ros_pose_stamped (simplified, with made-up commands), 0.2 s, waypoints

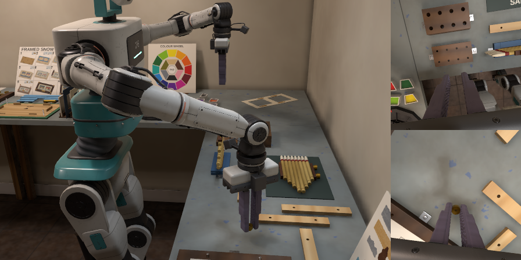R 493 -372 40, 0 0 -100, 88 48 0, 17. L 408 269 249, 0 0 -100, -4 -100 0, 24. Base. Camera 447 -1201 628, -9 92 -37, 100 9 -3
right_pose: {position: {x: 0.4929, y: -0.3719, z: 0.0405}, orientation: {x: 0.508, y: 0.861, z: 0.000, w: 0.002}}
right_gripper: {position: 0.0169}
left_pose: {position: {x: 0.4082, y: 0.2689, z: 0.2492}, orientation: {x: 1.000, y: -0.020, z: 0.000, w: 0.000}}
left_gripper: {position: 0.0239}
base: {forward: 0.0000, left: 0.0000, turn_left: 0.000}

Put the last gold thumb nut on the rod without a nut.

right_pose: {position: {x: 0.4865, y: -0.3385, z: 0.0609}, orientation: {x: 0.431, y: 0.902, z: 0.000, w: 0.000}}
right_gripper: {position: 0.0000}
left_pose: {position: {x: 0.4083, y: 0.2688, z: 0.2493}, orientation: {x: 1.000, y: -0.020, z: 0.000, w: 0.000}}
base: {forward: 0.0001, left: 0.0000, turn_left: 0.000}
